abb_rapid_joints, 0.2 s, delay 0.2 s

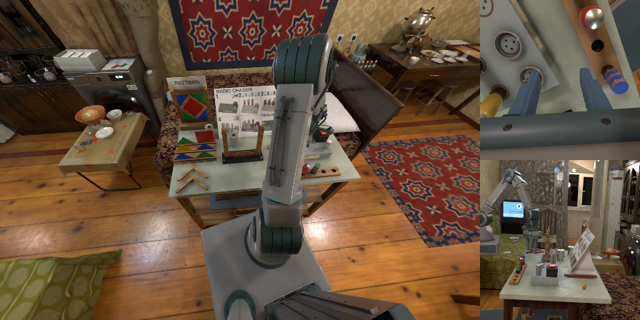R joints 20 31 -30 114 20 39 64, 388 -326 157, -1 -4 -100, -81 59 -1, 46. Torso joints 545. Base. Camera -7 126 767, 56 -19 -81, -33 -95 0
MoveAbsJ [20.0,31.4,-29.6,113.6,20.4,39.2,64.3], vmax, fine, tool0;
g_MoveTo 45.9;
Set_torso [544.6];
Set_base [0.0,0.0,0.0];

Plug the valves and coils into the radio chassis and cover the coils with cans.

MoveAbsJ [19.1,30.1,-32.3,119.1,26.8,37.5,75.1], vmax, fine, tool0;
Set_base [-0.2,0.0,0.0];
